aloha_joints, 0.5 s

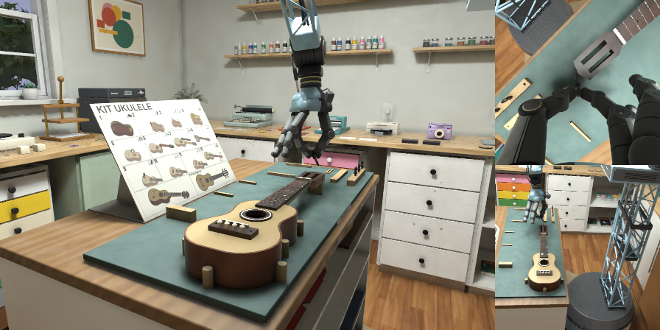R joints -35 83 -48 120 -82 -59 52, 491 -39 132, -13 15 -98, 70 71 2, 3, tips 0 -14 176, 30 95 176, 0 13 178, -30 102 174. Torso joints 885. Base. Camera 198 908 307, 46 -86 -22, -88 -47 1
[-0.615, 1.443, -0.834, 2.088, -1.435, -1.038, 0.908, 0.02, 0.000, -0.014, 0.176, 0.030, 0.095, 0.176, 0.000, 0.013, 0.178, -0.030, 0.102, 0.174, 0.885, 0.000, 0.000, 0.000]

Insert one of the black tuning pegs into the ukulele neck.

[-0.543, 1.555, -0.839, 1.563, -2.015, -1.425, 1.074, 0.00, 0.000, -0.007, 0.173, 0.030, 0.095, 0.175, 0.000, 0.002, 0.174, -0.030, 0.107, 0.170, 0.882, 0.000, 0.000, 0.000]
